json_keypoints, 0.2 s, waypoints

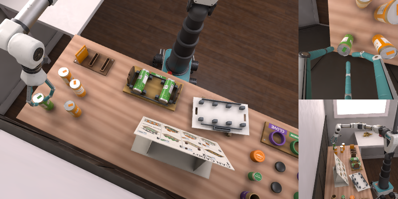R 655 -641 146, 29 -19 -94, 56 83 0, 53, tips 0 -59 199, 17 10 200, -18 10 200. Base. Camera 870 -183 991, -35 1 -94, -18 98 7
{"arm": {"points": [620.1, -618.7, 258.5, 634.3, -671.7, 145.7, 674.9, -611.0, 145.9], "thumb": [0.0, -58.5, 199.5], "index": [16.9, 10.4, 199.7], "middle": [-17.8, 9.9, 199.6]}, "base": [0.0, 0.0, 0.000]}

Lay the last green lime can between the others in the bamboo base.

{"arm": {"points": [619.4, -618.7, 213.5, 634.7, -671.0, 100.6, 673.8, -610.1, 100.9], "thumb": [0.0, -58.4, 199.4], "index": [16.6, 10.3, 199.5], "middle": [-17.7, 9.8, 199.7]}, "base": [-0.1, 0.0, 0.000]}
